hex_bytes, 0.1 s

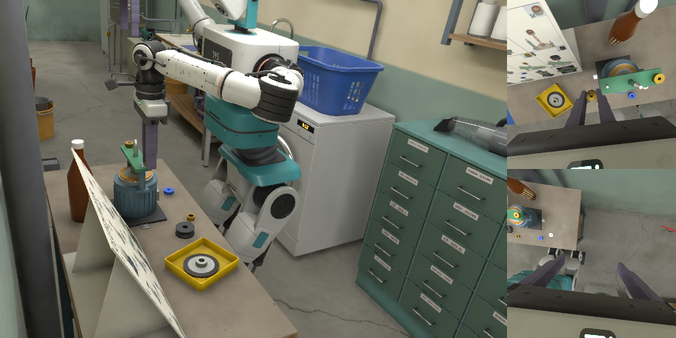R -389 226 1462, 0 100 0, -48 0 88, 128. L -208 458 950, 0 100 0, -45 0 89, 23. Base. Camera 1432, 5 43 90, 99 -11 0

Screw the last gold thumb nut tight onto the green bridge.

8008008008008008000008158957CE7FB802726FFB800800800
